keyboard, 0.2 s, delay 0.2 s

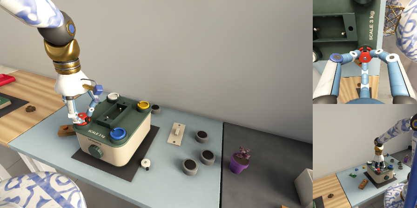R -220 322 389, 0 100 0, -82 0 -57, 26, tips 0 -20 146, 18 11 146, -19 11 146. Base. Camera 495, 3 57 82, 100 -5 0

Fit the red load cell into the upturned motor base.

> z3 thumb 0 -3 1 index 5 3 1 middle -4 2 1
